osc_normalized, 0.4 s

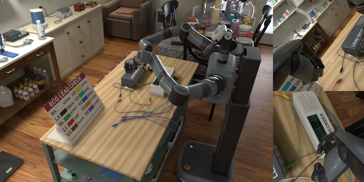R 576 -81 183, 45 12 -89, -78 -42 -45, 11, tips 17 27 107, 26 66 109, 6 44 75, -13 40 67. L 615 139 294, 16 -10 -98, -84 51 -19, 0, tips 16 -42 121, 24 -53 125, 6 -51 124, -13 -52 121. Base. Camera 127 1491 1129, 26 -78 -57, -95 -32 0

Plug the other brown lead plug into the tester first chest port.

[0.001, 0.008, 0.002, 0.000, 0.000, 0.000, 0.76, 0.000, 0.000, 0.000, 0.000, 0.000, 0.000, 0.000, 0.000, 0.000, 0.000, 0.000, 0.000, -0.005, 0.006, 0.003, 0.000, 0.000, 0.000, 1.00, 0.000, 0.000, 0.000, 0.000, 0.000, 0.000, 0.000, 0.000, 0.000, 0.000, 0.000, 0.000, 0.000, 0.000, 0.318]
